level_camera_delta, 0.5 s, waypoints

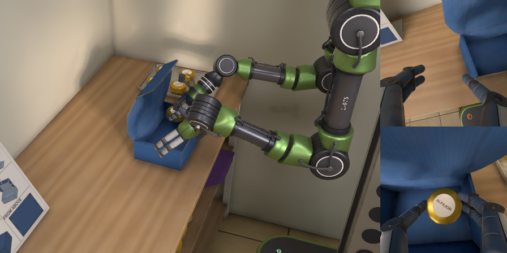R -12 999 1468, -59 78 22, 35 0 94, 56, tips 0 -37 145, 12 34 146, -12 38 146. L -26 932 1192, -58 79 20, 57 21 80, 71, tips 0 45 145, 12 -44 147, -12 -44 146. Base. Camera 1094, 2 59 81, 100 -4 0

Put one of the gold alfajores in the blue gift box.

R466568500497499493485t500511498i500492499m500489498 L500500500500500500501t500500500i500500500m500499500 B500500500
